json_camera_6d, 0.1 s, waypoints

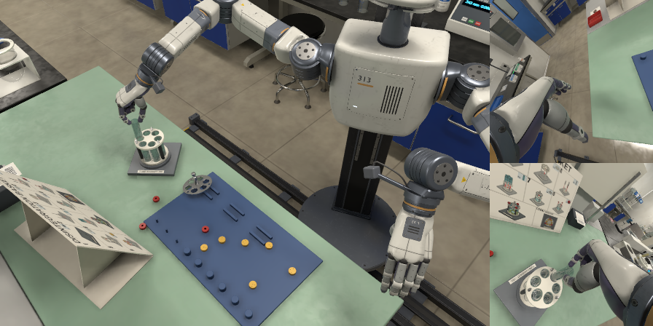R -349 -135 1262, -2 68 74, -95 22 -23, 9, tips 15 30 124, 15 64 125, 7 45 63, -10 43 56, -22 41 51. L 308 211 838, 6 67 74, 36 -70 61, 96, tips 15 12 123, 21 -106 124, 4 -106 125, -13 -107 122, -28 -104 102. Base. Camera 1008, -6 -67 -74
{"right": {"position": [-0.349, -0.135, 1.262], "rotation": [0.315, 0.704, -0.636, -0.949, 0.219, -0.227], "gripper": 0.009, "thumb": [0.015, 0.030, 0.124], "index": [0.015, 0.064, 0.125], "middle": [0.007, 0.045, 0.063], "ring": [-0.010, 0.043, 0.056], "little": [-0.022, 0.041, 0.051]}, "left": {"position": [0.308, 0.211, 0.838], "rotation": [-0.930, -0.235, 0.283, 0.364, -0.703, 0.611], "gripper": 0.096, "thumb": [0.015, 0.012, 0.123], "index": [0.021, -0.106, 0.124], "middle": [0.004, -0.106, 0.125], "ring": [-0.013, -0.107, 0.122], "little": [-0.028, -0.104, 0.102]}, "base": [0.000, 0.000, 0.000]}

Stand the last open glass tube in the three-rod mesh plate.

{"right": {"position": [-0.350, -0.135, 1.262], "rotation": [0.315, 0.704, -0.637, -0.949, 0.219, -0.228], "gripper": 0.000, "thumb": [0.015, 0.042, 0.121], "index": [0.017, 0.052, 0.122], "middle": [0.007, 0.045, 0.063], "ring": [-0.010, 0.042, 0.056], "little": [-0.021, 0.040, 0.052]}, "left": {"position": [0.308, 0.211, 0.838], "rotation": [-0.930, -0.235, 0.283, 0.364, -0.703, 0.611], "gripper": 0.096, "thumb": [0.015, 0.012, 0.123], "index": [0.021, -0.106, 0.124], "middle": [0.004, -0.106, 0.125], "ring": [-0.013, -0.107, 0.122], "little": [-0.028, -0.104, 0.102]}, "base": [0.000, 0.000, 0.000]}
